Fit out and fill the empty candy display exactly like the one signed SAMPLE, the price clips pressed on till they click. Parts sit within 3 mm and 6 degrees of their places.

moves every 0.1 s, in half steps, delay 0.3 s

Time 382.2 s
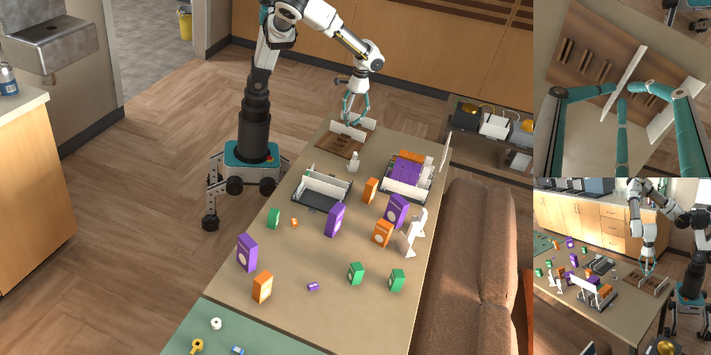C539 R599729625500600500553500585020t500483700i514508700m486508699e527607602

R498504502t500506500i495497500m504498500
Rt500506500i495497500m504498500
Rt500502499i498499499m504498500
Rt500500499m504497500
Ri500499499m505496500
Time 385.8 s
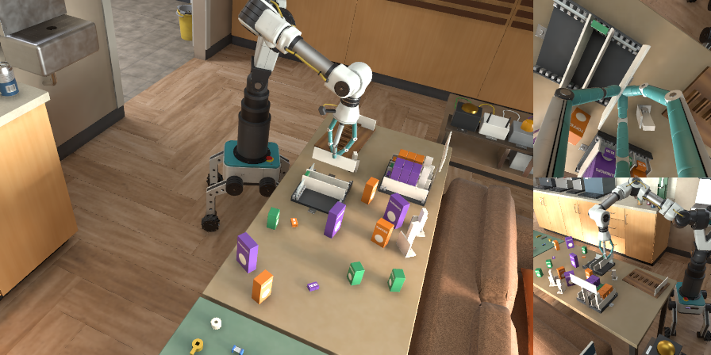C539 R573719556497600501543500590000t500492699i504503698m497503699e500619598

R500524508
R498530506
R498534502498500500500e506524486
R496532498
R494528494
R492522492
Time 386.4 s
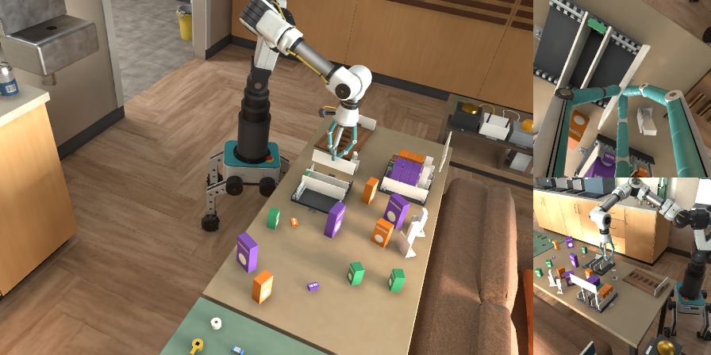C539 R573723557496600500544502590000t500492699i504503698m497503699e501620597

R494518494
R496516498
R498512500
R500508502
R502504500
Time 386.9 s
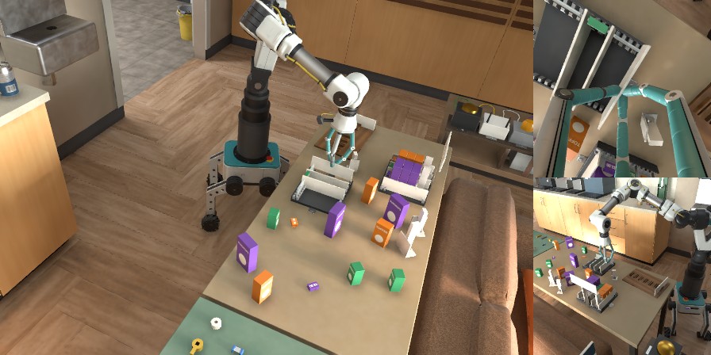C539 R573729556496600499544503590000t500492699i504503698m497503699e501623596

R504500500
R502502500498500496500
R498504502496500494500
R494508504496500492500
R494508504
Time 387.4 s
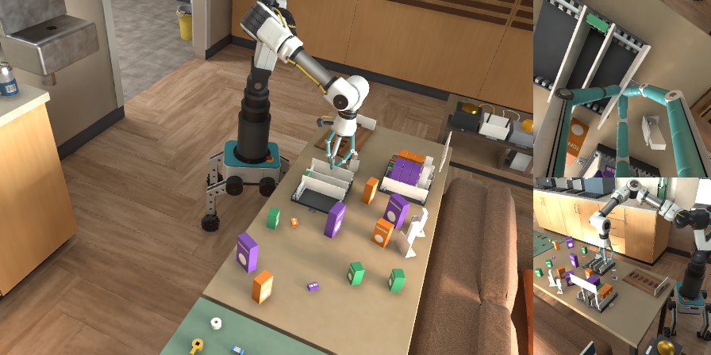C539 R573730555496600499544503590000t500492699i504503698m497503699e502623596

R496510504
R496508504
R498504504500500500500
hold
hold
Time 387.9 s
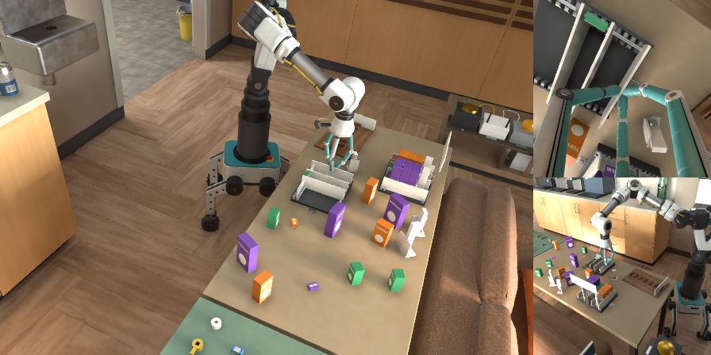C539 R573732555499600497544503590000t500492699i504503698m497503699e500623596

R498498502
hold
hold
Rt500510497i488493495m512492495
Rt500499500i500500501m500500501
Ri501500500m499500500
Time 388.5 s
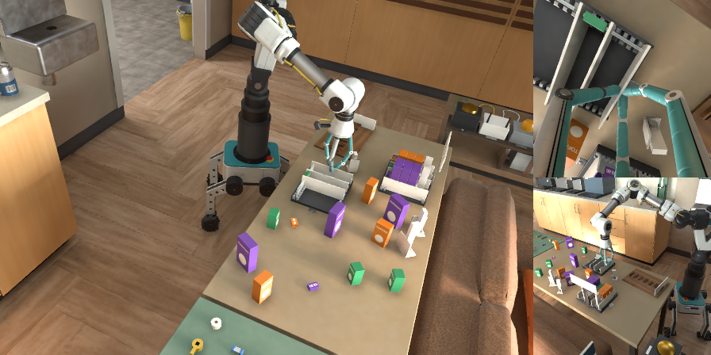C539 R573733555499600498544503590000t500492699i504503698m497503699e500624596

Rt500499500i501500500m499500500
Rt500499499i501501499m499501499
Rt500498499i502501499m498501499
Rt500498500
hold
R498488502t500500501i503501501m496502501
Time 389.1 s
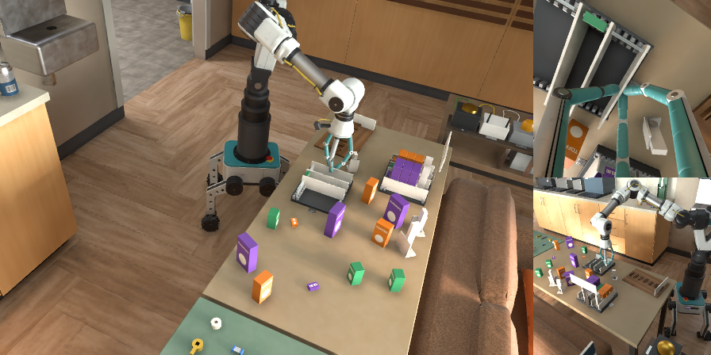C539 R573733555499600498544503590007t500488698i507505698m494505699e500624596

R498474504
R502446512i503501501
R509412526500502500500t500499500m498500500
R521398555t500496500i504502501m496501500e494466520
R536404589500504500500e500464520
R549432621
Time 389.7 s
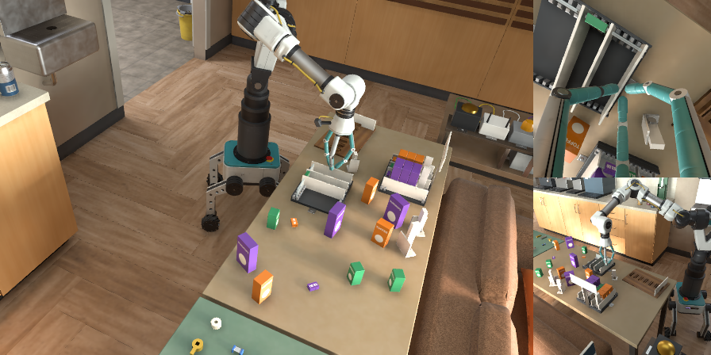C539 R573727557499600498544503590012t500487699i511506699m490507699e499621598

R559460641502504500500
R562480650502504500500
R562492654502506500500
R562496656
R564498656502506498500
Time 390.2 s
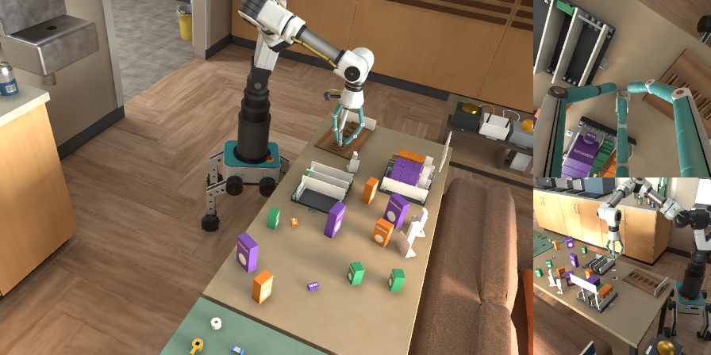C539 R583714578499600497546503589020t500484699i514508700m486508699e500613602

R564498656e568494490
R564498656504504498500e576496490
R564498656504504498500
R564498656504506498500
R562500656
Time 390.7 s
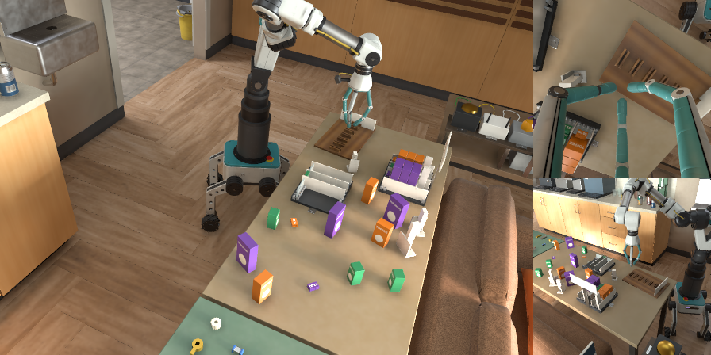C539 R595714607499600498549502587020t500484699i514508700m486508699e513609602

R562504656
R558520645502504498500
R553548631
R540564601504504498500
R524568565
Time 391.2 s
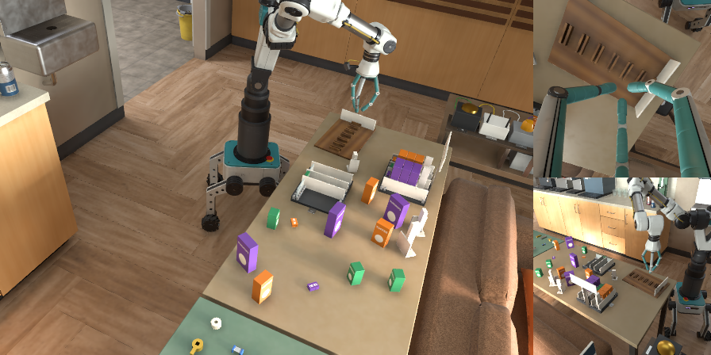C539 R608715636499600498551502586020t500484699i514508700m486508699e534603606

R511552534
R502530514
hold
hold
hold
